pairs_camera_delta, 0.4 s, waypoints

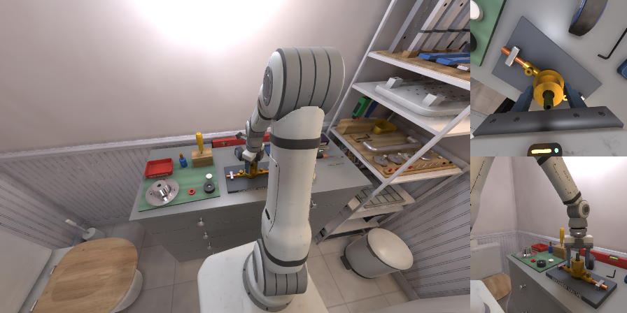R 81 50 773, 0 71 70, 62 -55 56, 63. Base. Camera 664, 0 -71 -70

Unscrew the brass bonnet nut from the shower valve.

position x=+0 y=+0 z=-1 rotation rx=+0.0 ry=+38.2 rz=+37.8 | base forward=+0 left=+0 turn_left=+0.0
